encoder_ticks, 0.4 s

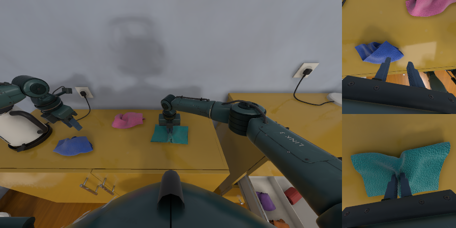R joints 75 2 -97 56 81 -75 55, 531 6 270, 1 0 -100, 1 -100 0, 9. L joints 96 76 -102 97 89 -79 2, 450 433 409, 9 -1 -100, -33 -94 -2, 40. Torso joints 428. Base. Head 0 43. Camera 112 0 798, 73 0 -68, 0 -100 0
2903,2071,941,2680,2974,1192,2674,9,3142,2909,892,3153,3066,1145,2073,40,428,0,0,2048,2047,2538

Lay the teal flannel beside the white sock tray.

2953,2095,974,2741,2991,1132,2698,5,3143,2909,892,3153,3066,1145,2073,40,428,0,0,2048,2048,2538
